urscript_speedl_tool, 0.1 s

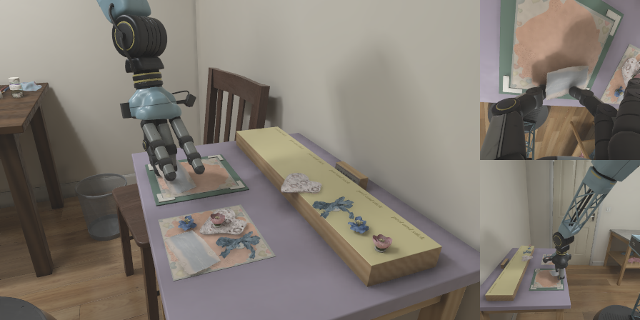R -165 336 686, 14 97 -21, 53 -25 -81, 36, tips 0 -32 175, 30 122 160, 0 27 178, -30 124 157. Base. Camera 373, 0 42 91, 100 -1 0

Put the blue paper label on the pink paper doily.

speedl(in_tool([0.000, 0.000, 0.000, 0.00, 0.00, 0.00]), a=5)
rq_move(198)
set_thumb([0.000, 0.000, 0.000])
set_index([0.000, 0.000, 0.000])
set_middle([0.000, 0.000, 0.000])
set_ring([0.000, 0.000, 0.000])
set_base([0.000, 0.000, 0.00])
